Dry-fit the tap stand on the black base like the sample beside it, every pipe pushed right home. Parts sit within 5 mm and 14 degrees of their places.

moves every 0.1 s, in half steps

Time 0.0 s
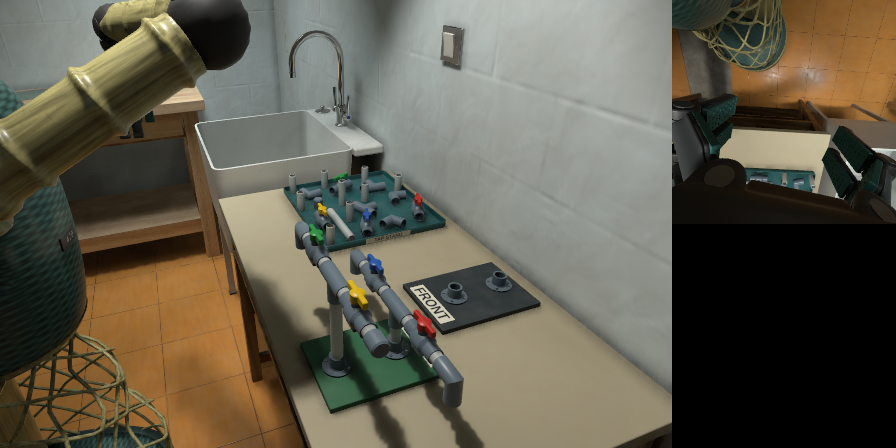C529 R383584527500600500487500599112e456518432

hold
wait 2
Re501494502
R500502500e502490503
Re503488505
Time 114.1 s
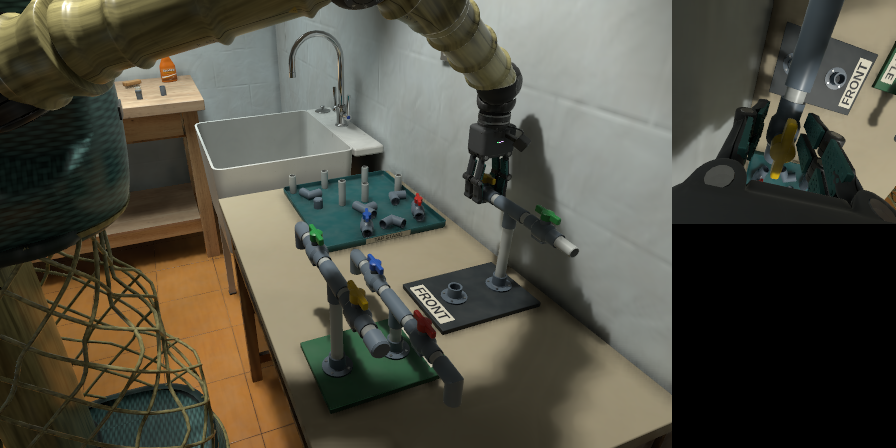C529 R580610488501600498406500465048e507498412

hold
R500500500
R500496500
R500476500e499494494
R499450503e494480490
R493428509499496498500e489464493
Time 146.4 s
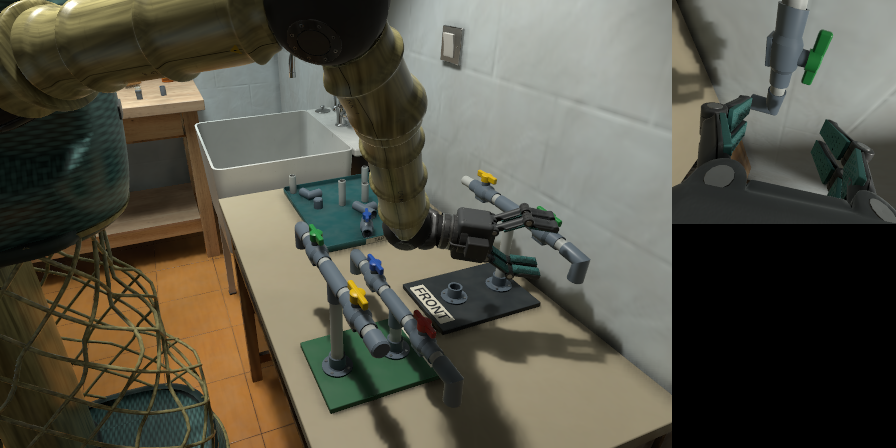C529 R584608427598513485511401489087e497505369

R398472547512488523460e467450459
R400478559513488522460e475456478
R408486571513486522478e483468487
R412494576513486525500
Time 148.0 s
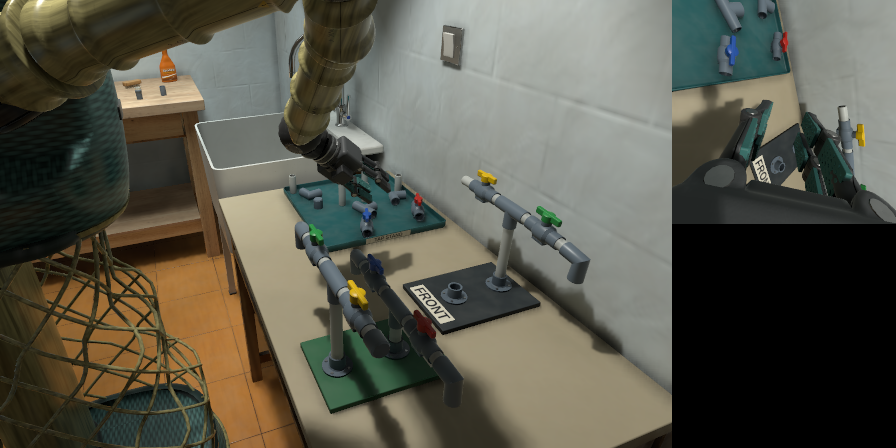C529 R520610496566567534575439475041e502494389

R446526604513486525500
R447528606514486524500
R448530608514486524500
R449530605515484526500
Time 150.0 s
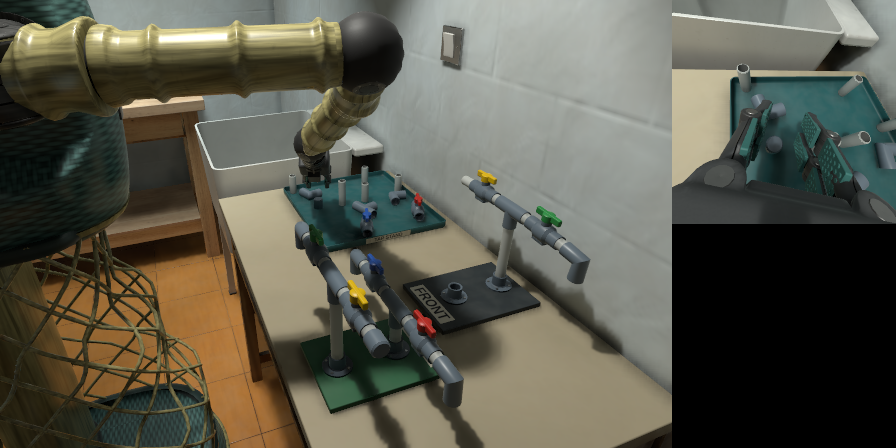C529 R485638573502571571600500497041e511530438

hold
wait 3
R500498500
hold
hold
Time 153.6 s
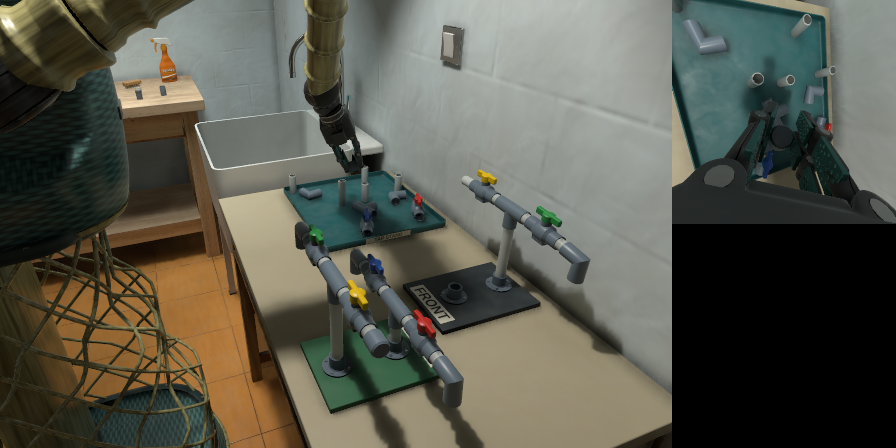C529 R512618558534590526594466495027e491476464

R581482456466508478500
R580486455467510480500
R580490455467508480500
R580494455466508478500
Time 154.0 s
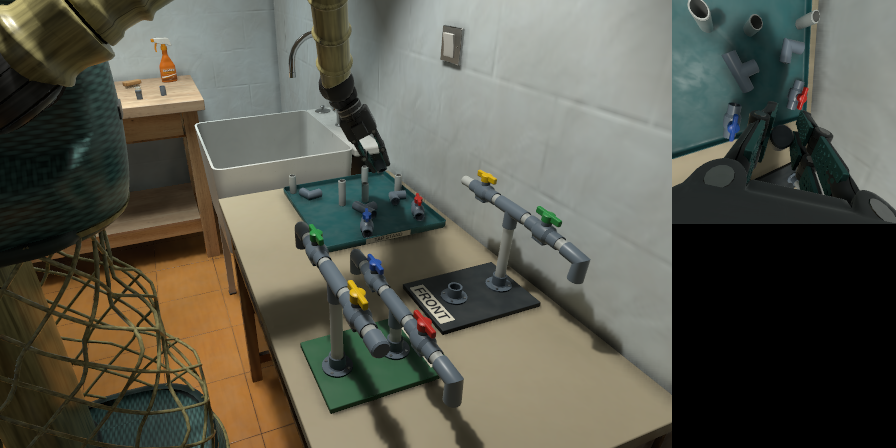C529 R529615549548588502588452499027e486473472

R580496455466508478500e496522533
R580496455466508478500e502530527
R579498453467508480500
R577500454467508480500
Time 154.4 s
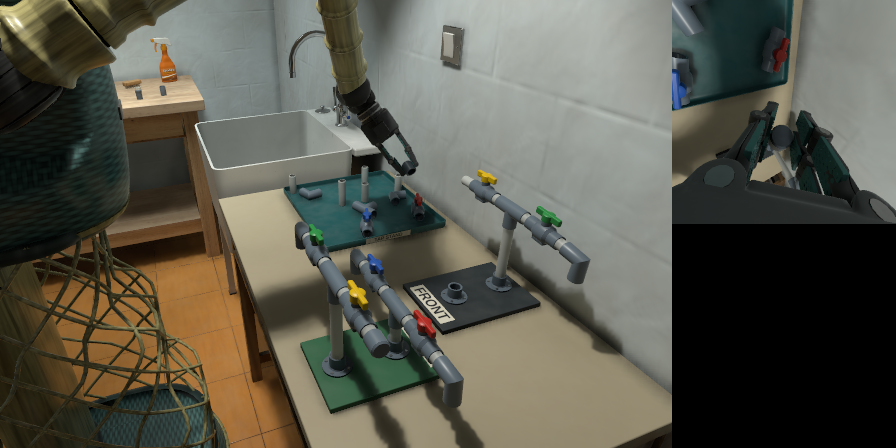C529 R544614540558579482581442507027e486478478

R578502451466508478500
R578504451466508478500
R575504450468506477500
R567504453469506479500
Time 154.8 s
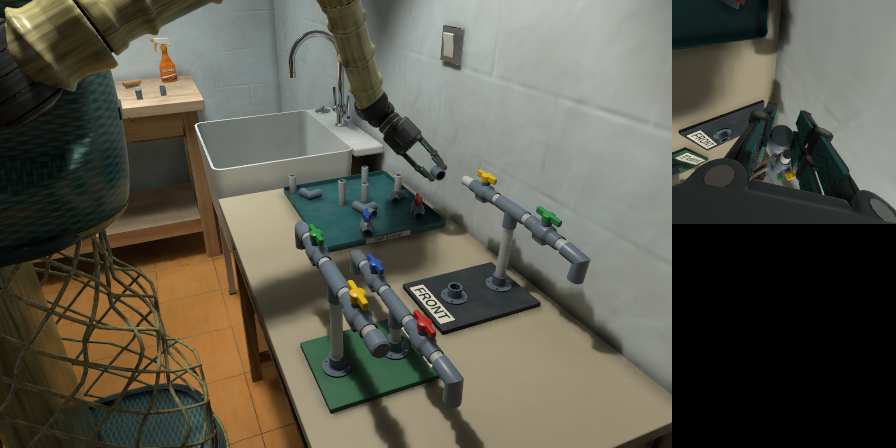C529 R561615529567563461573434517027e485487487

R556504457474506483500
R541502464481504488500
R528502469
R513502483496500498500
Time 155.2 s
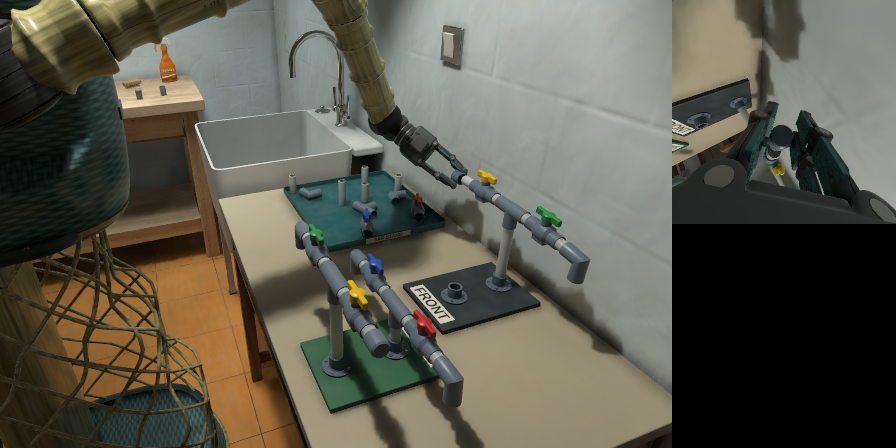C529 R573615520571548449566430526027e486494490

R505500492
hold
hold
hold
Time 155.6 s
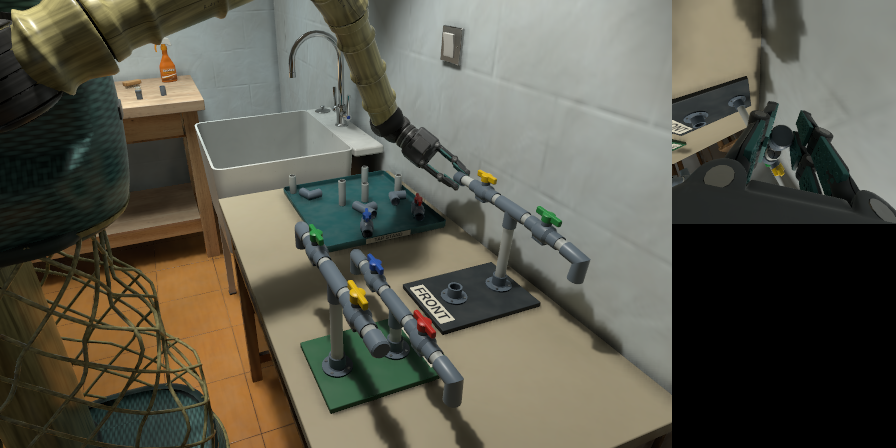C529 R573615519571548449566430527027e486494490

hold
hold
hold
R494492494
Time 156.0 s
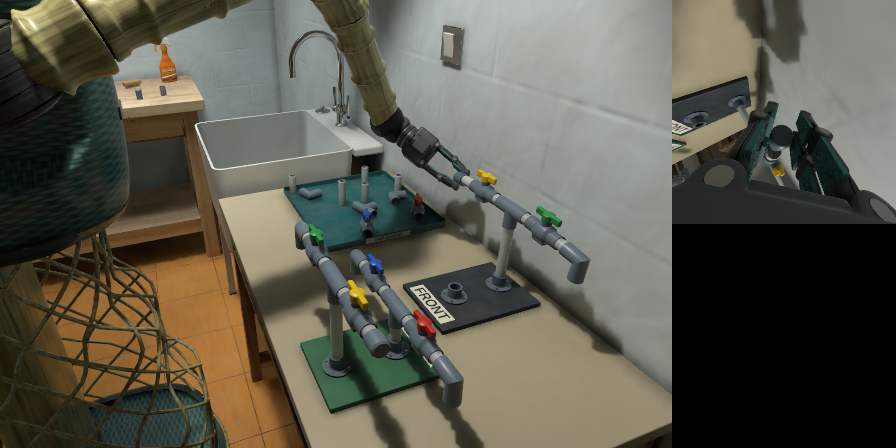C529 R573615519571548449566430527027e486494490

R490486487500498500500
R491486485
R495490484
R501494486
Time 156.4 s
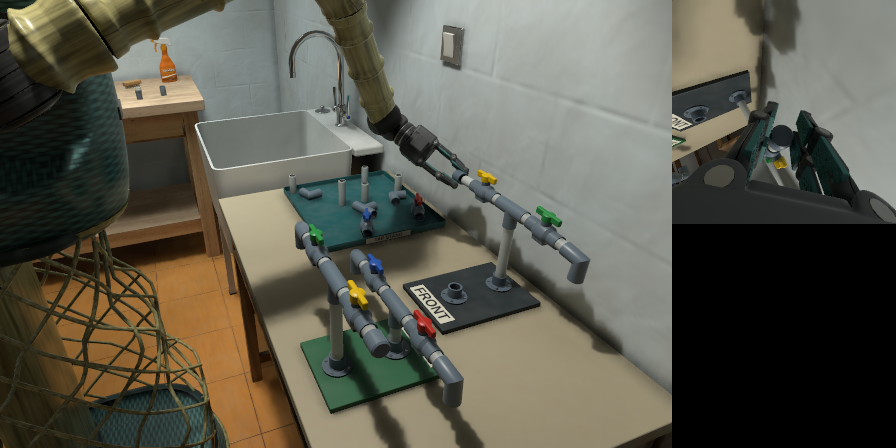C529 R572613516572548450566430527027e485490488

R503498486
R504500488
R503498489
hold
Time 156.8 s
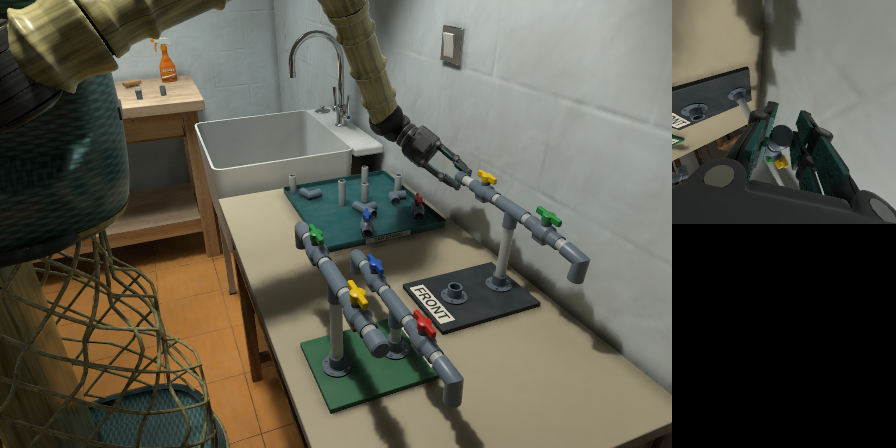C529 R572613513572548449566430527027e486489487

hold
R500500500
hold
R500500500
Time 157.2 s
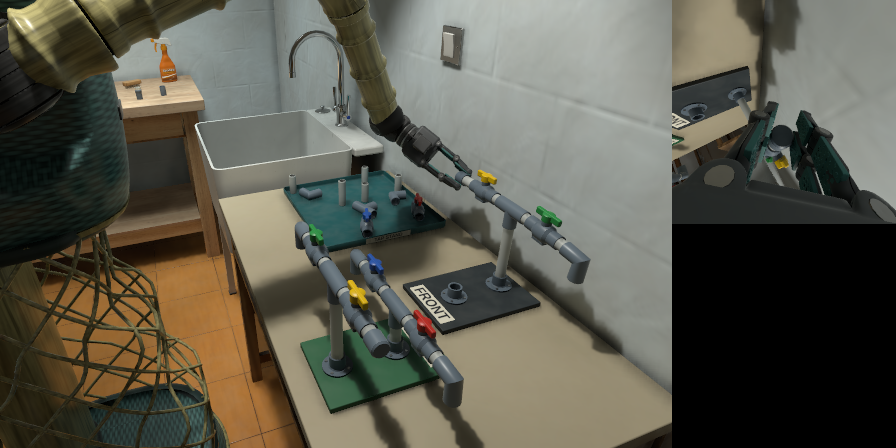C529 R573613513572548449566430527027e486489486

hold
hold
R503498493503500501500
R505496485
R507494480503498501500
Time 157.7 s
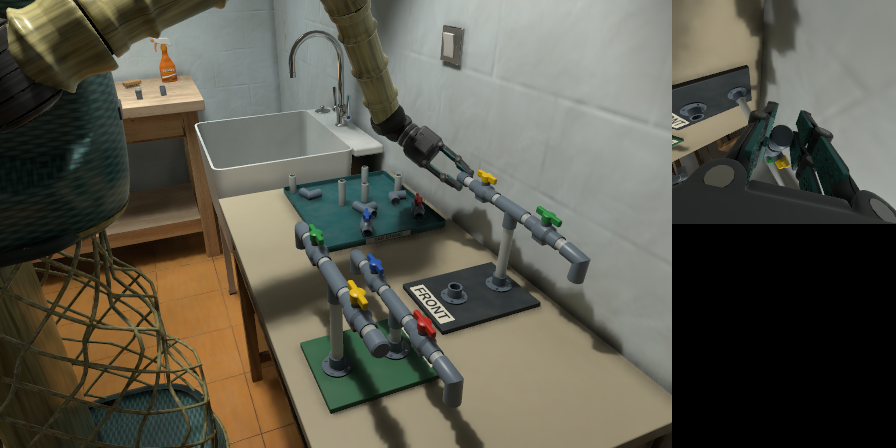C529 R573612511572549450566430526027e487488485

R506496478503498501500
R506496483504498502500
R503498489504500502500
R503498493
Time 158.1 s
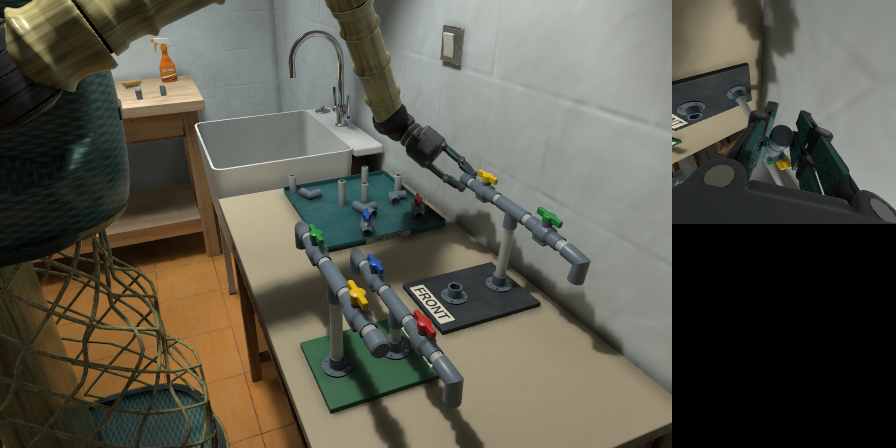C529 R574612508572551452567430525027e488486482

R503500493503500501500e497494499
R503500493e497494499
hold
hold
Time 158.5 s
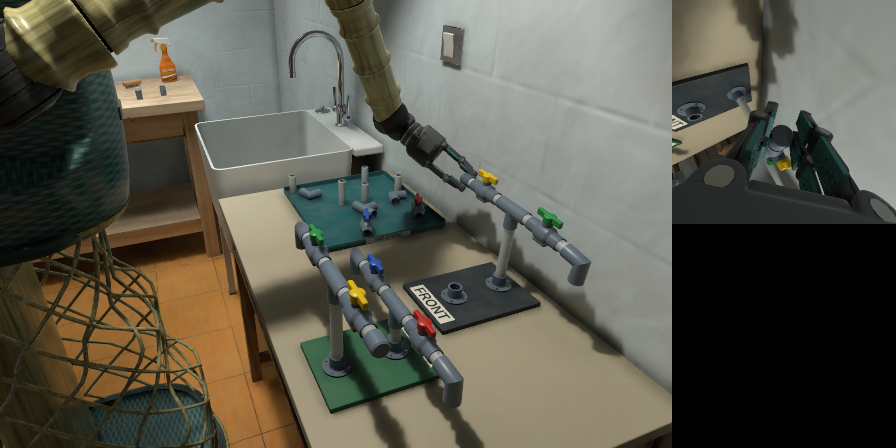C529 R574612508572551453567430525027e487485482

hold
R501502495497500499500
R502504496496500498500
R502506499493500497500
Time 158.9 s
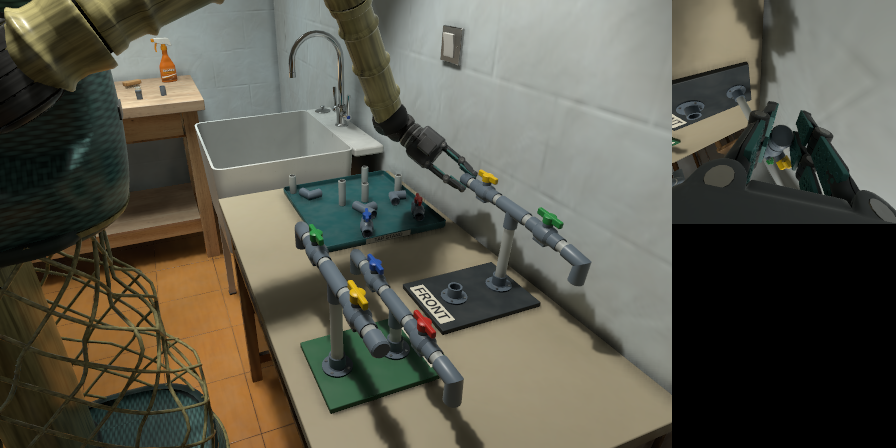C529 R574612508572550452566429526027e487485482

R502506499493500497515
R500504500493500497500
R500502500
hold
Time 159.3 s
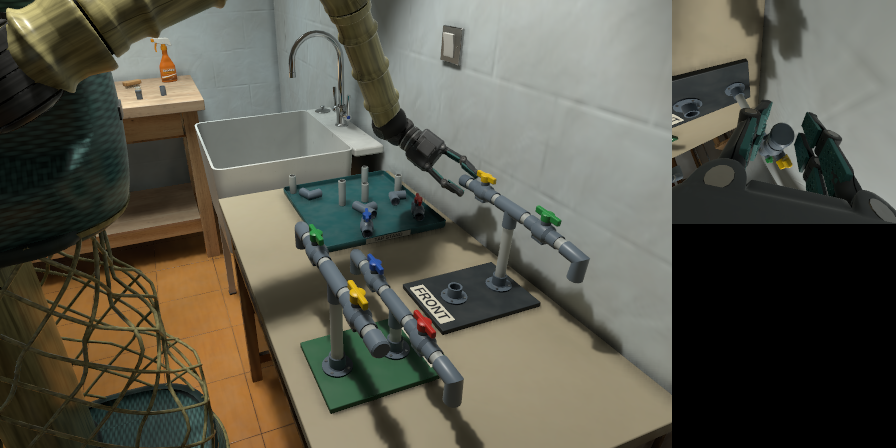C529 R574613508573547450565429528042e487488485

hold
hold
hold
R482488513
R464478526
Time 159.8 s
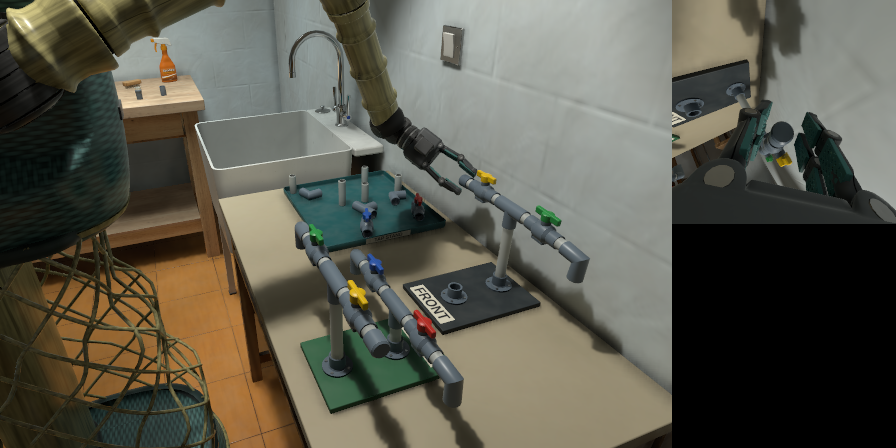C529 R573612509573547450565429528042e486487485

R447474541502502503500
R438480549508506509493
R433492559516510516500
R431502564522512522500
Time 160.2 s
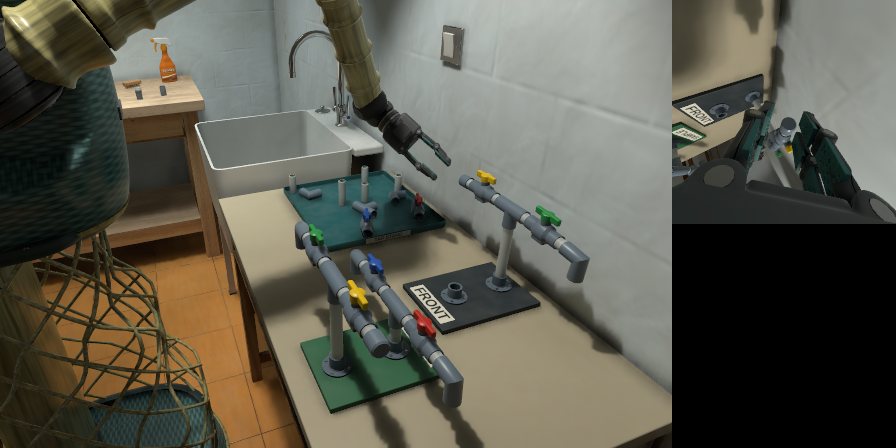C529 R558608521566557451572433520035e482481487

R429508565526512524500
R429510568527514526500
R427514569527514526500
R430518570527512526500
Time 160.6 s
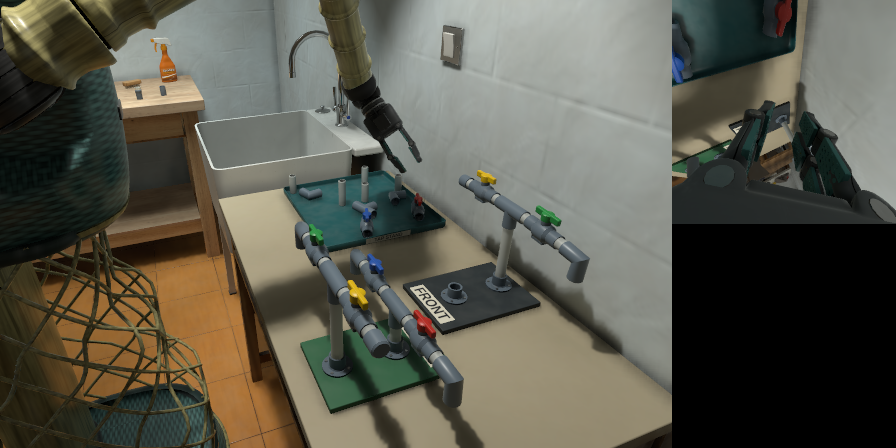C529 R543611536550576459584445501035e484480482

R430520570527512526500e513512487
R432520569527514526500
R430522570527514526500
R432524569527514526500
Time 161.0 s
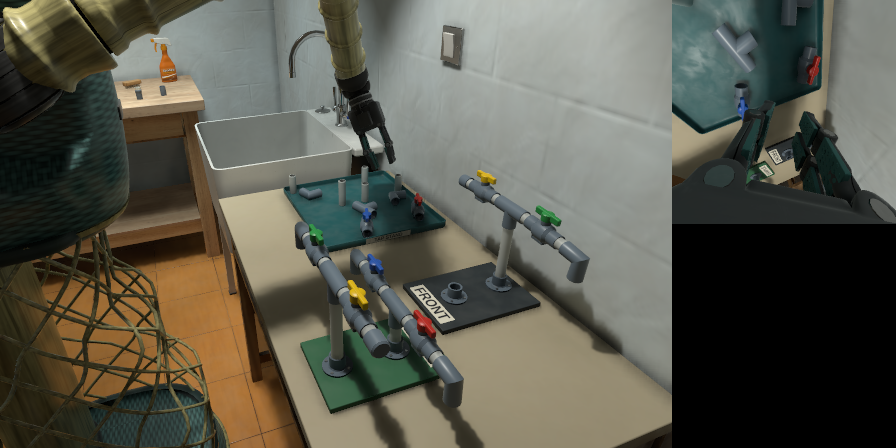C529 R528615551532590471591463483035e488484480

R432526569527512526500
R432526569527512526500
R430530570527514526500
R433532568527514526500
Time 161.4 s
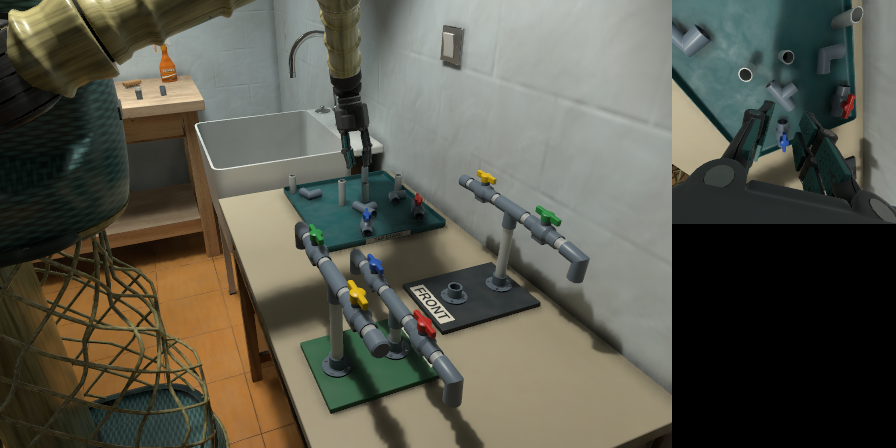C529 R513621565512598486594484470035e492492478

R442536558525512522500
R453536549523510519500
R467532534514506512500
R481528518509504507500e505524504
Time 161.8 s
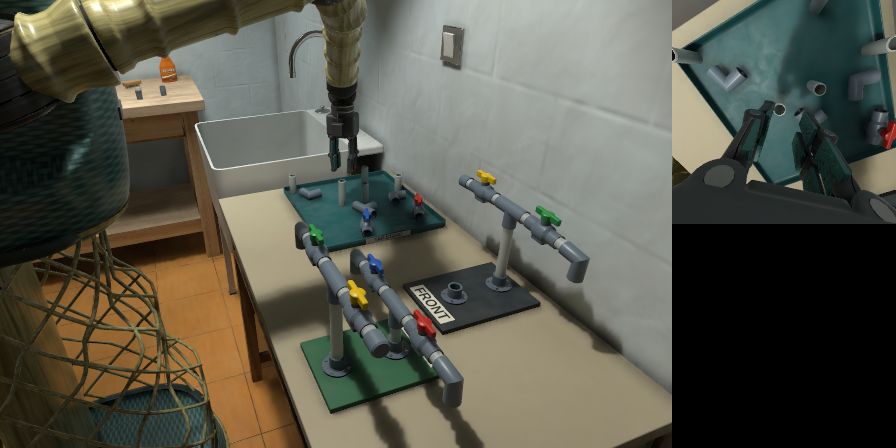C529 R504628574501600498593499463035e495501477

R492518510e500510504
R498506504
hold
hold
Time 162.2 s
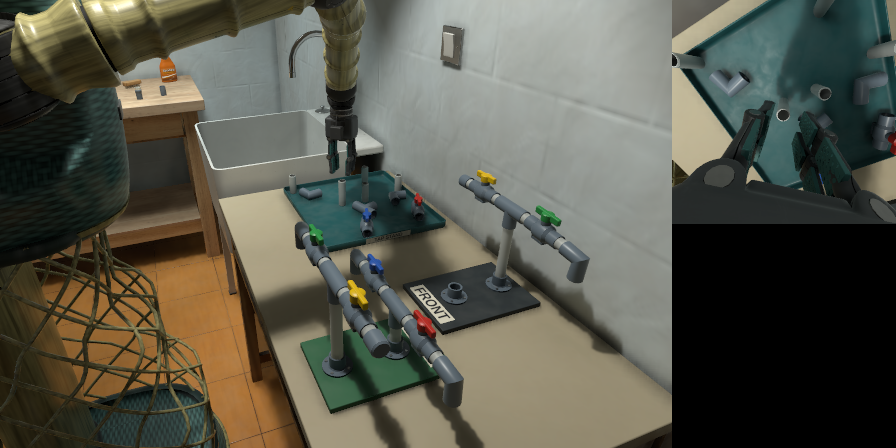C529 R504629575500600500593500462035e495503478

hold
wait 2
R497522499500498500500
R498546501
R498556501
